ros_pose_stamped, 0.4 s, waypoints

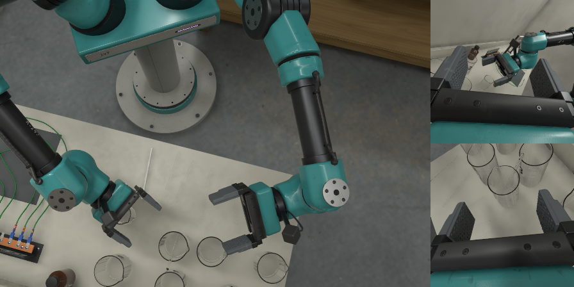R 729 -166 158, 73 46 -51, 53 -85 -1, 94. L 795 10 305, 1 -99 12, -90 5 43, 94. Camera 801 -14 1029, -22 8 -97, 33 94 1
right_pose: {position: {x: 0.7289, y: -0.1662, z: 0.1579}, orientation: {x: -0.834, y: -0.240, z: -0.476, w: 0.140}}
right_gripper: {position: 0.0940}
left_pose: {position: {x: 0.7948, y: 0.0103, z: 0.3052}, orientation: {x: 0.561, y: -0.353, z: 0.402, w: 0.632}}
left_gripper: {position: 0.0939}

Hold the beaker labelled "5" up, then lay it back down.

finished: true
